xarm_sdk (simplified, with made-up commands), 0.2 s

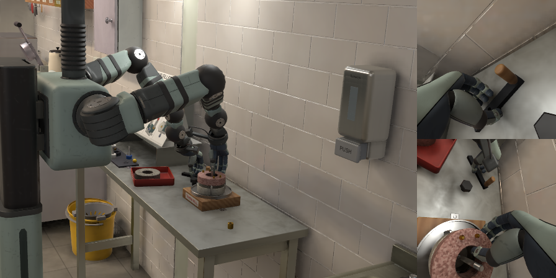R 524 36 834, -18 -21 -96, 68 68 -28, 20, tips 13 24 104, 19 56 105, 4 56 105, -10 52 102. L 565 248 764, 5 -2 -100, -88 -47 -4, 25, tips 13 -21 104, 18 -59 105, 3 -58 105, -10 -59 102. Base. Camera -336 -1463 1394, 47 85 -25, 88 -47 5
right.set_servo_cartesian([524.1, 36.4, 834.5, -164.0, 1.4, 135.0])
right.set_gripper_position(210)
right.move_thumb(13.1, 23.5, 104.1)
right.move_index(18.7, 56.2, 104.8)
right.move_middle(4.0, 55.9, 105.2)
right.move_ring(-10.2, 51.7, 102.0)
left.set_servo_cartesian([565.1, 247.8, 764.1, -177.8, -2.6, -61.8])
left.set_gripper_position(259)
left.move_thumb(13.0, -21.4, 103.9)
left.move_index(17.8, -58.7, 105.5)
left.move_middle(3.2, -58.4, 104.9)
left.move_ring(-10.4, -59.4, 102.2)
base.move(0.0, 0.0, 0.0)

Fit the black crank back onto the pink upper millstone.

right.set_servo_cartesian([524.4, 36.0, 827.8, -163.7, 1.5, 135.0])
right.set_gripper_position(56)
right.move_thumb(15.1, 45.9, 95.0)
right.move_index(17.4, 41.0, 99.9)
right.move_middle(4.1, 46.2, 101.7)
right.move_ring(-10.2, 51.5, 102.0)
left.set_servo_cartesian([564.5, 247.8, 760.6, -177.8, -2.7, -61.8])
left.set_gripper_position(274)
left.move_thumb(13.0, -19.8, 104.1)
left.move_index(17.7, -59.1, 106.1)
left.move_middle(3.2, -58.7, 105.0)
left.move_ring(-10.4, -59.3, 102.3)
base.move(0.2, 0.0, 0.0)
